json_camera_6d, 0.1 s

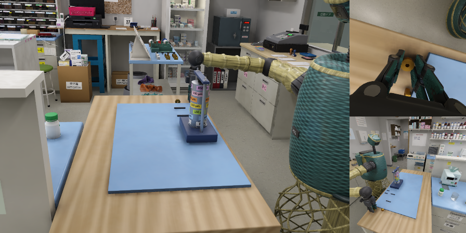R 104 -104 1766, -5 93 37, 12 38 -92, 27. Base. Camera 581, 4 -93 -37
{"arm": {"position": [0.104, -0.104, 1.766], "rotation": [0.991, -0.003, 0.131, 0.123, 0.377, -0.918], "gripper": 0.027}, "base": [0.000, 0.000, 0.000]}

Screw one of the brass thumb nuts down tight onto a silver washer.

{"arm": {"position": [0.104, -0.127, 1.753], "rotation": [0.991, -0.003, 0.132, 0.123, 0.378, -0.918], "gripper": 0.019}, "base": [0.000, 0.000, 0.000]}
